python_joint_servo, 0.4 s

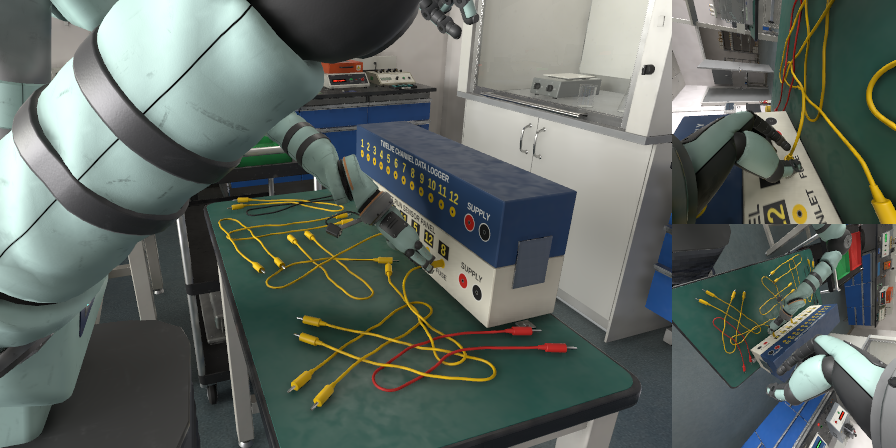R joints 136 54 -68 77 152 -121 -1, 500 -99 452, 46 -39 -80, 0 90 -44, 8, tips 13 25 105, 13 54 105, 6 37 63. L joints 94 67 -95 108 50 -25 12, 599 142 53, 61 9 -79, -20 98 -4, 8, tips 12 -24 104, 13 -55 105, 6 -36 61. Torso joints 179. Base. Camera 255 -554 458, 24 89 -39, 97 -26 -1
right.servo_j([2.368, 0.941, -1.183, 1.347, 2.661, -2.120, -0.022])
right.gripper.move(0.008)
right.move_thumb(0.013, 0.025, 0.105)
right.move_index(0.013, 0.054, 0.105)
right.move_middle(0.006, 0.037, 0.063)
left.servo_j([1.636, 1.177, -1.655, 1.883, 0.869, -0.431, 0.215])
left.gripper.move(0.008)
left.move_thumb(0.012, -0.024, 0.104)
left.move_index(0.013, -0.055, 0.105)
left.move_middle(0.006, -0.036, 0.061)
torso.move(0.179)
base.move(0.000, 0.000, 0.000)

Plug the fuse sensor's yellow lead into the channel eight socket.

right.move_index(0.013, 0.054, 0.106)
right.move_middle(0.005, 0.037, 0.062)
left.servo_j([1.644, 1.184, -1.656, 1.894, 0.877, -0.438, 0.217])
left.gripper.move(0.007)
left.move_index(0.012, -0.054, 0.105)
left.move_middle(0.006, -0.036, 0.062)
